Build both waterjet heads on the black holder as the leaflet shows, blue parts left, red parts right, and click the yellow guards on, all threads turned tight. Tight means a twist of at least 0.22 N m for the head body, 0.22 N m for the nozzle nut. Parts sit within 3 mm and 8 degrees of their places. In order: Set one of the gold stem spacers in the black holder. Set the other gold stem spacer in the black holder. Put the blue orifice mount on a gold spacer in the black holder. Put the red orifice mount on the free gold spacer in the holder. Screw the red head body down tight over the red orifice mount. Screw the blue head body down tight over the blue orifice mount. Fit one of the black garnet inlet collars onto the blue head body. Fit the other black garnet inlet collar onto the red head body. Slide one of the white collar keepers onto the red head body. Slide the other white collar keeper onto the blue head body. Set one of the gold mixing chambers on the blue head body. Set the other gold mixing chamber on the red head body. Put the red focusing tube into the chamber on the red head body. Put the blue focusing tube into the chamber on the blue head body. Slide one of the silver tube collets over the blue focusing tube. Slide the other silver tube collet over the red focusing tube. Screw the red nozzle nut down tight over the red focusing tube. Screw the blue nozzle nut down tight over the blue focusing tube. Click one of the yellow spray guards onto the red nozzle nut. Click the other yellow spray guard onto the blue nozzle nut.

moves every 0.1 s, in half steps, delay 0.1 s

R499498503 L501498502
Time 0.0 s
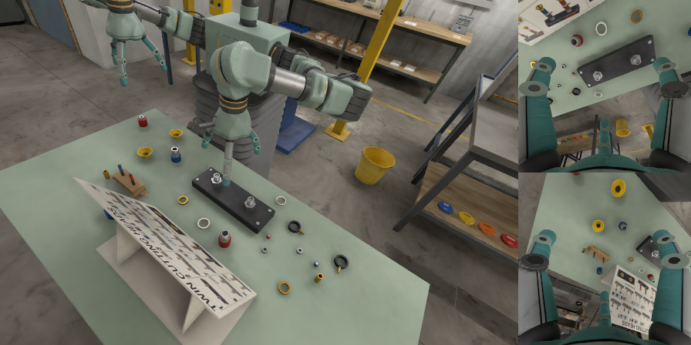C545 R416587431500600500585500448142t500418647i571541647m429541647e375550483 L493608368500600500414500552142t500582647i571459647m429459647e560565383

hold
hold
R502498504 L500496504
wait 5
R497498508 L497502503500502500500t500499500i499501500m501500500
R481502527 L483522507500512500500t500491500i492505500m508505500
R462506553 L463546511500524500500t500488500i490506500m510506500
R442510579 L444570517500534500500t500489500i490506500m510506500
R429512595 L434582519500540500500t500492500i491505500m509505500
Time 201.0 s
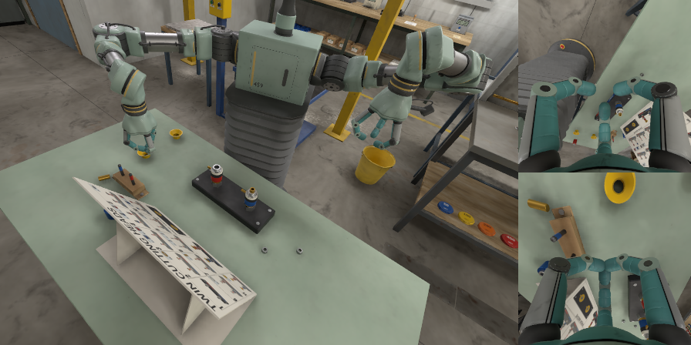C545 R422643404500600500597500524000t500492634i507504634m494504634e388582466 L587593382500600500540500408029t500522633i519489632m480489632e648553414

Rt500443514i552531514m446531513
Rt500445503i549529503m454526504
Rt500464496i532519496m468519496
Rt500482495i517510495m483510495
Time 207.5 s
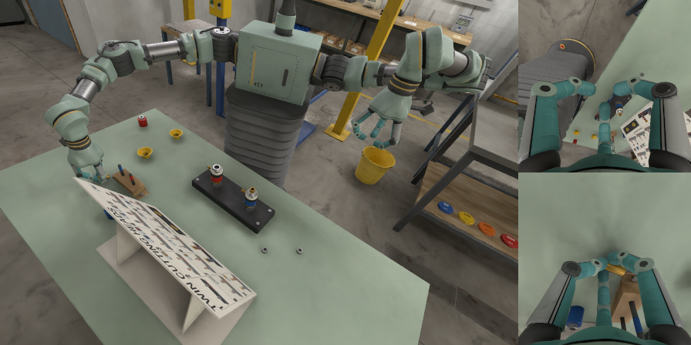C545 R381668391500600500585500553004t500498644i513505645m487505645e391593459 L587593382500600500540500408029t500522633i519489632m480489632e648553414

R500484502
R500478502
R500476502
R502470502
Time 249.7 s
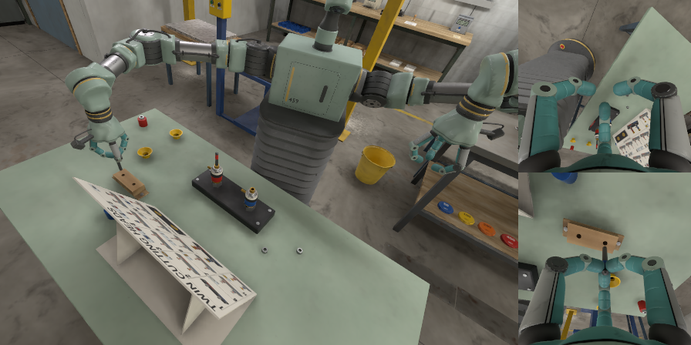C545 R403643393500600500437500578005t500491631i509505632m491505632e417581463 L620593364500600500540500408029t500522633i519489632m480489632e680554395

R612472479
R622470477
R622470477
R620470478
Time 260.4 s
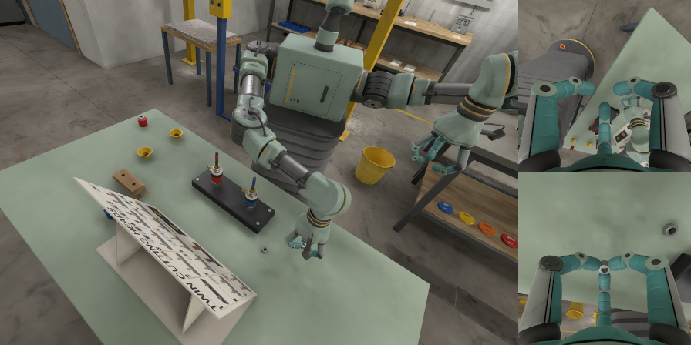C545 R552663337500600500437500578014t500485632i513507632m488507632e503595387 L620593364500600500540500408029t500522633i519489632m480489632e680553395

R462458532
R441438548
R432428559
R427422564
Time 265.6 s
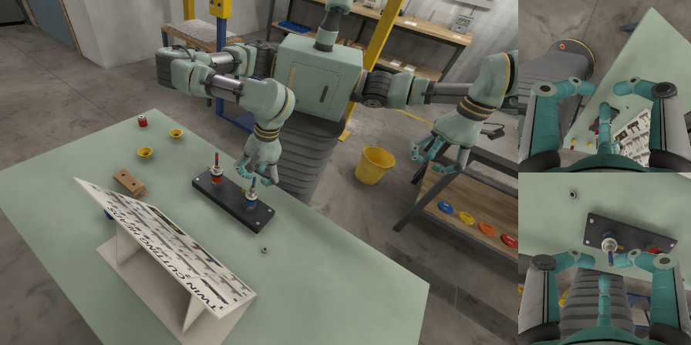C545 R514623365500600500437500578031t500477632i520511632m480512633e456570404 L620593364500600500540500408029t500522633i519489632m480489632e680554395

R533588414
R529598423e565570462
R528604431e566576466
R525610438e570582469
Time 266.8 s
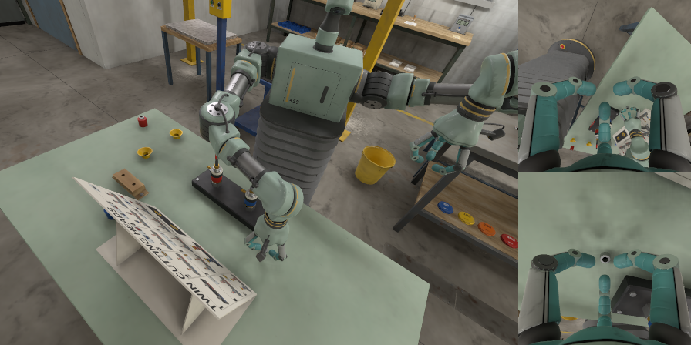C545 R525665336500600500437500578031t500477633i520511632m480512633e482597391 L620593364500600500540500408029t500522633i519489632m480489632e680554395

R499514504
R499530504
R499538504
R499532504
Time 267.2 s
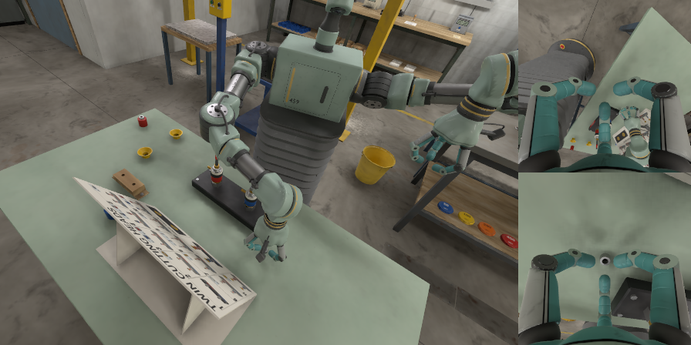C545 R525668336500600500437500578031t500477633i520511632m480512633e482599391 L620593364500600500540500408029t500522633i519489632m480489632e680554395

R499518504
hold
R498502502
hold
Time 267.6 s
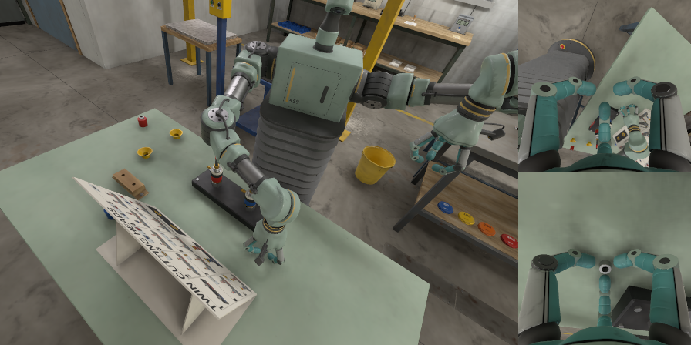C545 R525672336500600500437500578030t500477633i520511632m480512632e482601392 L620593364500600500540500408029t500522633i519489632m480489632e680554395

Rt500499500
Rt500504500i497499500m503498500
Ri496498500m504497500
hold
Rt500503501i496498501m503498501
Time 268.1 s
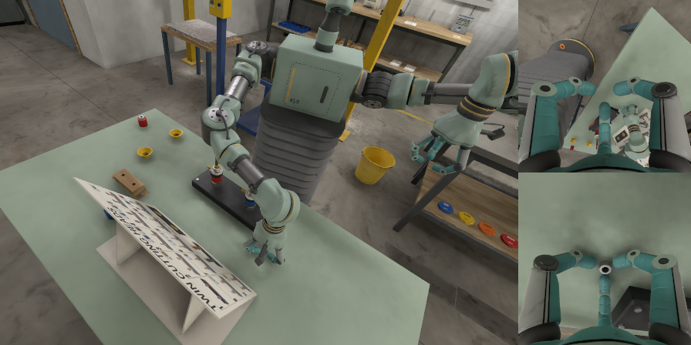C545 R525672336500600500437500578028t500479632i519511632m481511632e483601392 L620593364500600500540500408029t500522633i519489632m480489632e680554395

Rt500503501i497498501m503498501
Ri496498501m504498501
Rt500504500i496498500m504498500
Rt500504500i496498500m504498500
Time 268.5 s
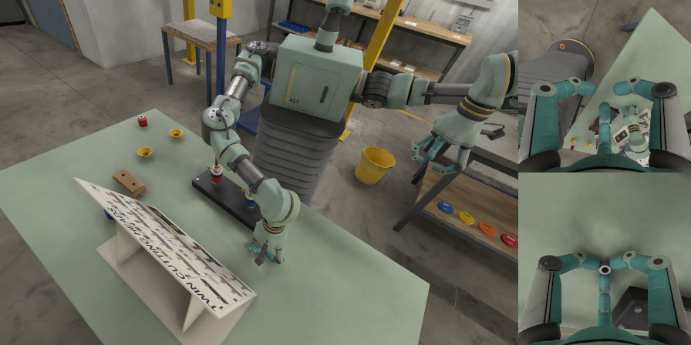C545 R525672336500600500437500578017t500483632i514508632m486508632e483601392 L620593364500600500540500408029t500522633i519489632m480489632e680554395

Rt500501500i500501500m499500500
Rt500501499i497498498m503498498
R499498504t500503497i493496495m507496495
R499482504t500505496i491495494m509495494
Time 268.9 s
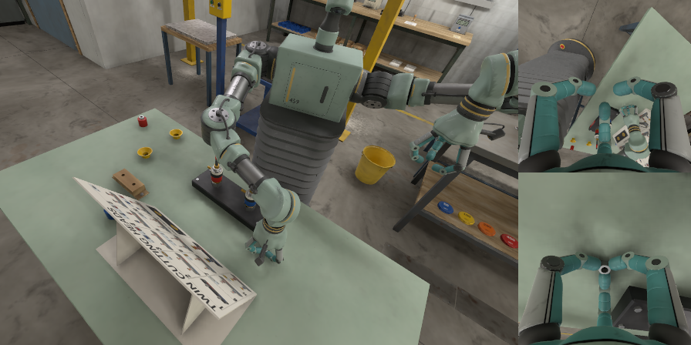C545 R525672336500600500437500578015t500485633i513508633m487508633e483601392 L620593364500600500540500408029t500522633i519489632m480489632e680554395

R499460504
R498444502
R499444504
R499462504t500505497
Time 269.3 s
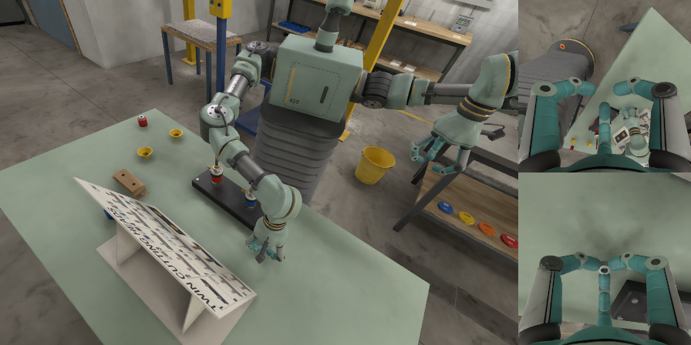C545 R525667336500600500437500578014t500485632i513507632m487507632e481598391 L620593364500600500540501408029t500522633i519489632m480489632e680554395

R498480502
hold
hold
hold
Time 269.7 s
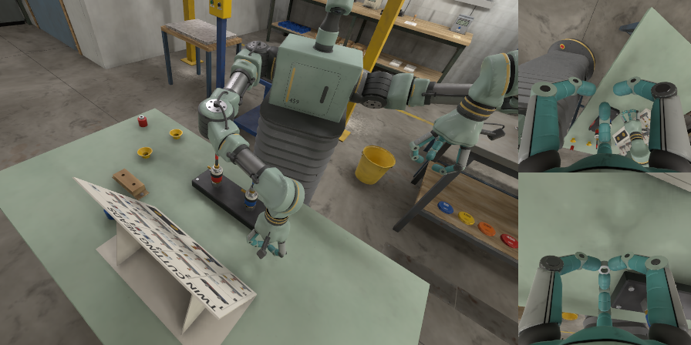C545 R525663336500600500437500578014t500485632i513507632m487507632e481595391 L620593364500600500540500408029t500522633i519489632m480489632e680554395

R480474515
R462450526
R439424536
R431412541
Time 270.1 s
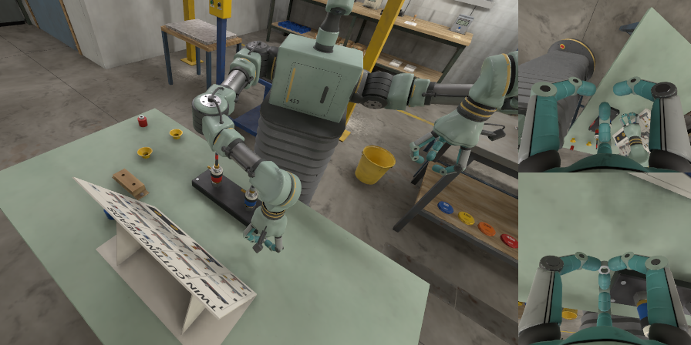C545 R521657339500600500437500578014t500485632i513507632m487507632e477592392 L620593364500600500540501408029t500522633i519489632m480489632e680554395

R426404546
R426402546
R426404548e430446543
R427406550
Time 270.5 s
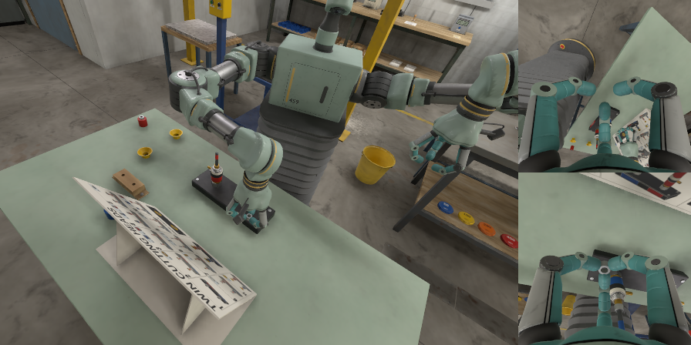C545 R508641346500600500437500578014t500485632i513507632m487507632e462581398 L620593364500600500540500408029t500522633i519489632m480489632e680554395

R426414560
R428422572
R435436589
R440448600
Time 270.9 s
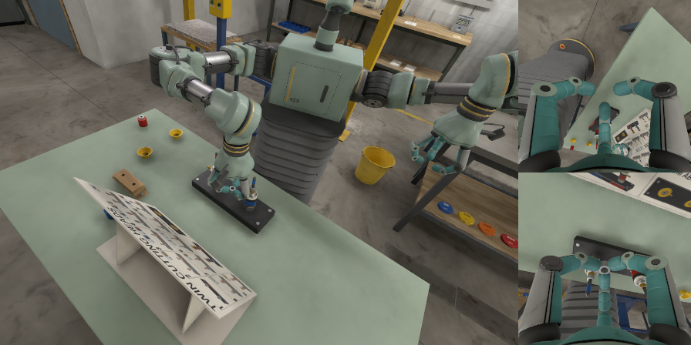C545 R495626357500600499437500578014t500485632i513507632m487507632e449572408 L620593364500600500540500408029t500522633i519489632m480489632e680553395

R451466613
R457478618
R464490623
R468500618
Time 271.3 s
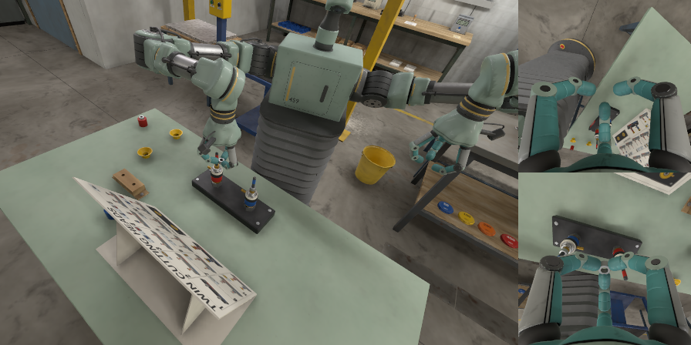C545 R486620377500600499437501578014t500485632i513507632m487507632e436568423 L620593364500600500540500408029t500522633i519489632m480489632e680553395

R476524595
R483540563
R493536531
hold
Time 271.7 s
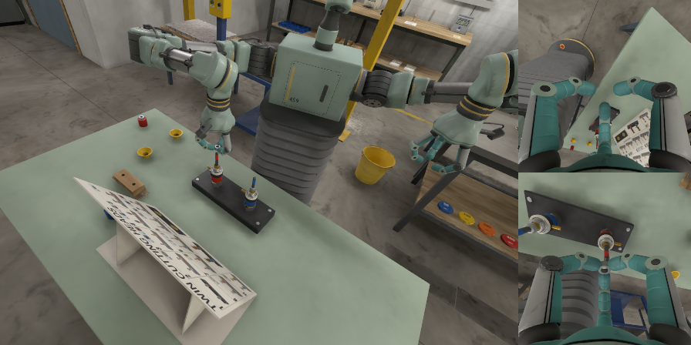C545 R482623392500600499437500578014t500485632i513507632m487507632e427571436 L620593364500600500540500408029t500522633i519489632m480489632e680553395

hold
R500498502
hold
hold
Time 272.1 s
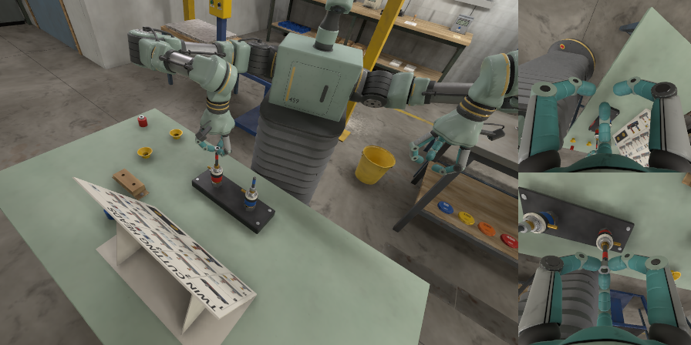C545 R482626393500600500437500578014t500485632i513507632m487507632e426573436 L620593364500600500540500408029t500522633i519489632m480489632e680553395

R498504502
R500510502
R500512502
R500510502m509496494
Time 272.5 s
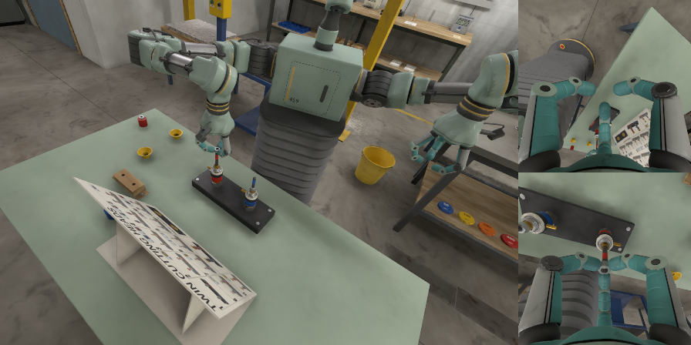C545 R482627393500600500437500578014t500485632i513507632m487507632e426573436 L620593364500600500540500408029t500522633i519489632m480489632e680553395

R500510502
R498512502
hold
hold
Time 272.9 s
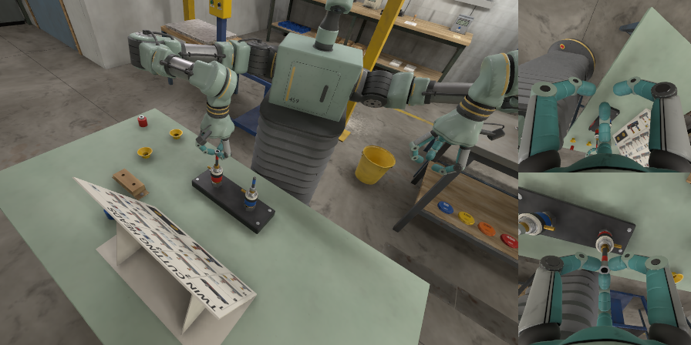C545 R482630393500600500437500578014t500485632i513507632m487507632e426574436 L620593364500600500540500408029t500522633i519489632m480489632e680553395

R501498504
hold
hold
R500498502
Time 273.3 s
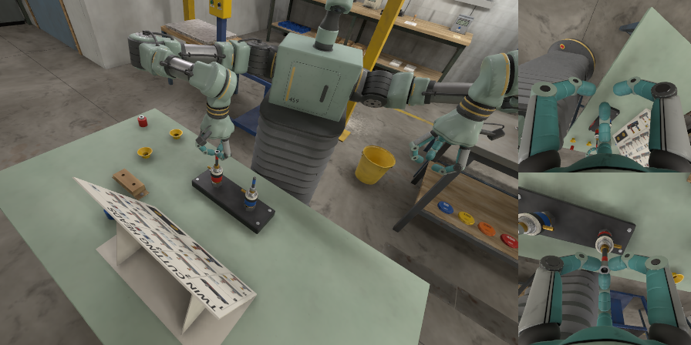C545 R482630393500600500437500578014t500485632i513507632m487507632e426575436 L620593364500600500540500408029t500522633i519489632m480489632e680553395

hold
R500508502
R500524502
R500540502
R498548502
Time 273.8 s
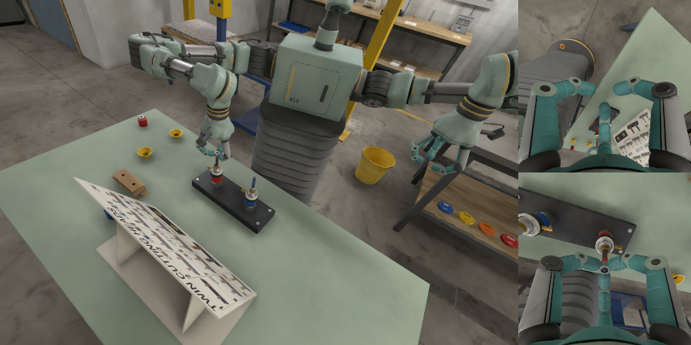C545 R482631393500600500437500578014t500485632i513507632m487507632e426576436 L620593364500600500540500408029t500522633i519489632m480489632e680553395

R498546502
R499538504
R501524504
R500512502
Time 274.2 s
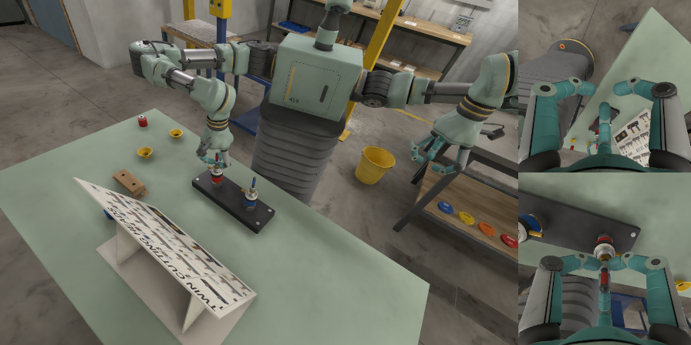C545 R482639393500600500437500578014t500485632i513507632m487507632e426581436 L620593364500600500540500408029t500522633i519489632m480489632e680553395

hold
hold
hold
Rt500503498i493497496m507498496
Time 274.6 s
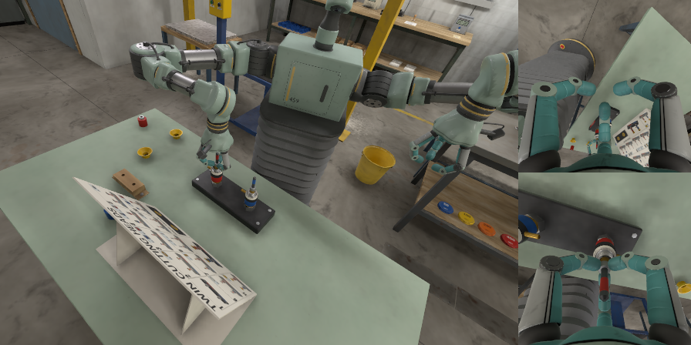C545 R482642393500600500437500578014t500485632i513507632m487507632e426582436 L620593364500600500540500408029t500522633i519489632m480489632e680553395

Rt500501500i497499499m503499499
Rt500499500i501500500m499500500
R500496502t500498500i502501500m498501500
R500472502t500496500i503502500m497502500
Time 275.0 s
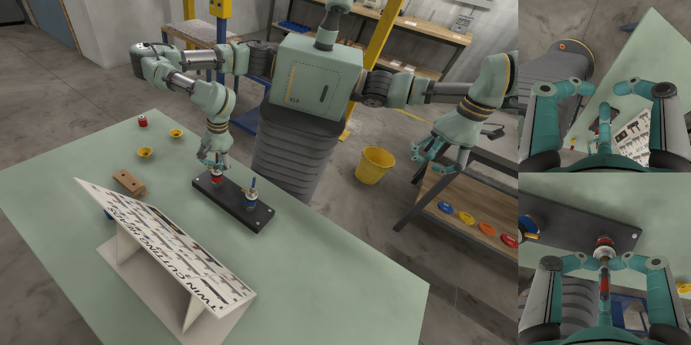C545 R482642393500600500437500578015t500484632i513507632m487507632e426582436 L620593364500600500540500408029t500522633i519489632m480489632e680553395

R500446502t500495500i504502500m496502500
R500426502t500488500i511506500m490506500
R499420506t500487501i512507501m488507501
R488416516500494500500
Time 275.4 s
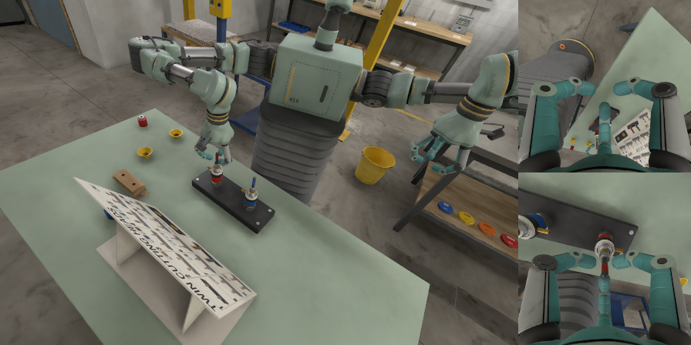C545 R482634393500600500437500578026t500478632i518510632m482510632e426578436 L620593364500600500540500408029t500522633i519489632m480489632e680553395

R472420529500488500500
R443454551500482500500
R420492573500476500500
R406522587500474500500
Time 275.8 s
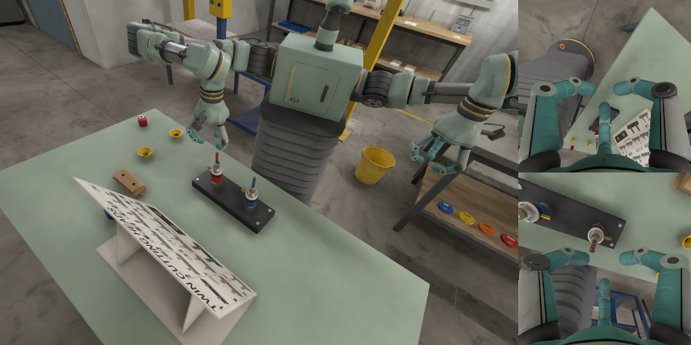C545 R475621399500600500431500573047t500468633i527515633m473516633e424570443 L620593364500600500540501408029t500522633i519489632m480489632e680553395

R405530592500472500500
R405532592500472500500
R406530589500472502500
R406530587500472502500
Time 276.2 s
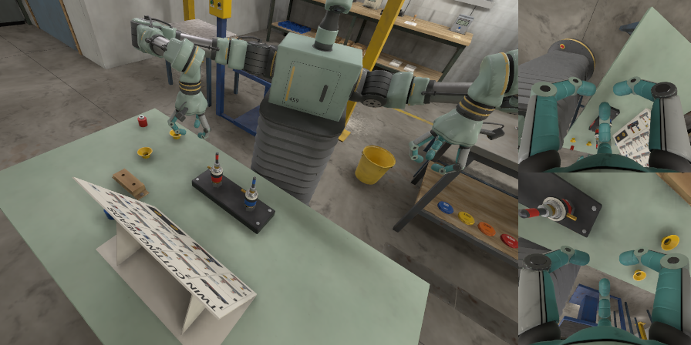C545 R458627415501600499420501560047t500468633i527515633m473516633e417575468 L620593364500600500540500408029t500522633i519489632m480489632e680553395

R406530587502472502500
R406530589502472502500
R406530589500472502500
R406530589500472500500
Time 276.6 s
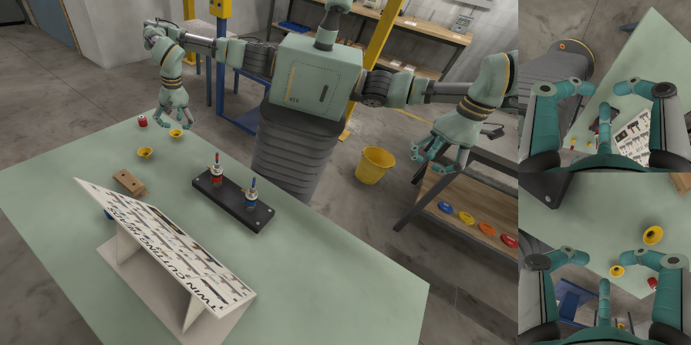C545 R443632429500600500412500547047t500468633i527515633m473516633e417582494 L620593364500600500540500408029t500522633i519489632m480489632e680553395

R406530589500472500500
R406530587500472502500e537526597
R406530587500472502500e539524585
R406530587500472502500
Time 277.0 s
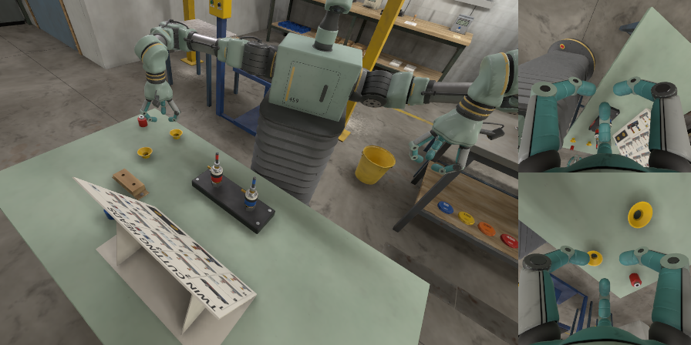C545 R424639447500600499404501529047t500468633i527515633m473516633e423587515 L620593364500600500540500408029t500522633i519489632m480489632e680553395

R406528587500472502500
R408532589502472502500
R408530589502472502500e527498542
R410534587500472502500e521500531
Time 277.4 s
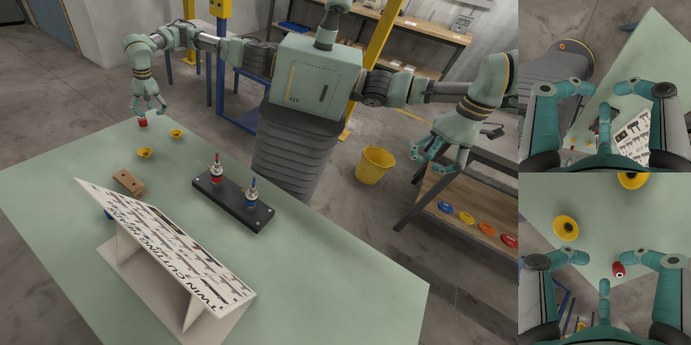C545 R406645463500600500401500512047t500468633i527515633m473516633e430589528 L620593364500600500540500408029t500522633i519489632m480489632e680553395

R413540582500472502500e516504522
R435552563500476502500e507510509
R460558541500484500500
R483544519
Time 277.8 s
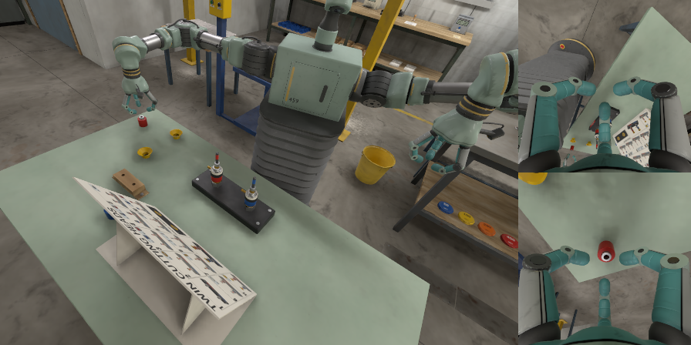C545 R392653476500600500400500496047t500468633i527515633m473516633e434590533 L620593364500600500540500408029t500522633i519489632m480489632e680554395

R495520507500496502500
hold
hold
hold
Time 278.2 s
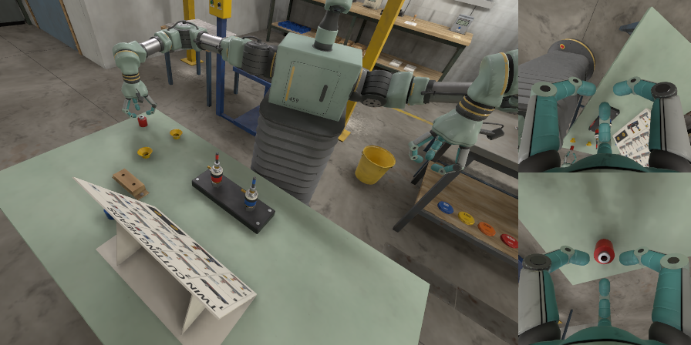C545 R390658478500600500400500493047t500468633i527515633m473516633e434591533 L620593364500600500540500408029t500522633i519489632m480489632e680553395

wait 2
R504498501
hold
R504496501
hold
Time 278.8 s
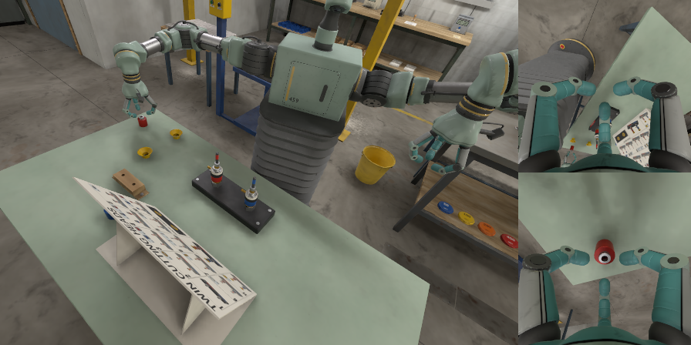C545 R391658478500600500400500493047t500468633i527515633m473516633e434591533 L620593364500600500540500408029t500522633i519489632m480489632e680553395

hold
hold
R502512500
R502528498
R504540497
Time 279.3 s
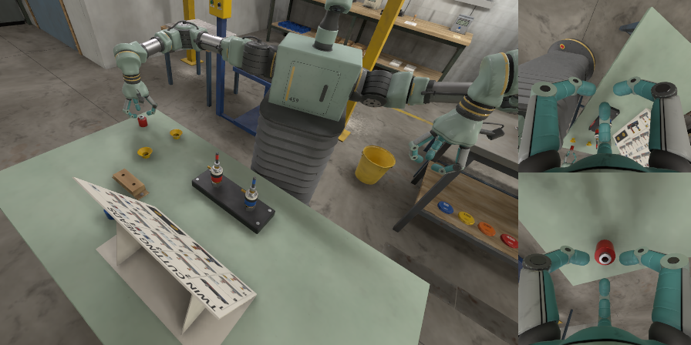C545 R391659477500600500400500493047t500468633i527515633m473516633e434591533 L620593364500600500540500408029t500522633i519489632m480489632e680553395

R502540500
R502536502e497514494
R500528502e497514494
hold
